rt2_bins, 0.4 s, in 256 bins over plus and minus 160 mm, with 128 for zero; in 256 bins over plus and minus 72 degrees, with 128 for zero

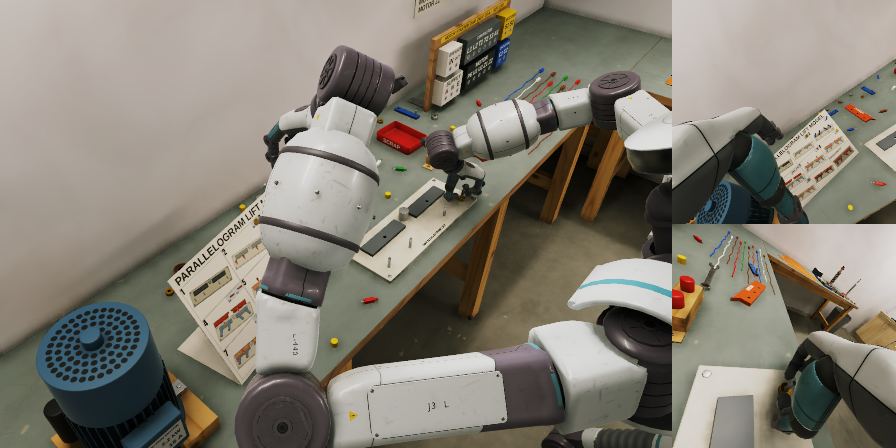R 692 -428 18, 1 0 -100, -46 -89 0, 13, tips 25 34 132, 26 81 133, 8 54 89. L 640 269 515, 0 0 -100, -100 0 0, 119, tips 22 14 152, 30 -130 154, 6 -130 154. Base. Camera 86 800 1085, 51 -55 -67, -73 -68 0

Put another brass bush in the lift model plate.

0 126 109 165 128 128 142 206 128 125 128 128 132 129 128 128 130 128 128 128 128 128 128 0 128 128 128 128 128 128 128 128 128 128 128 128
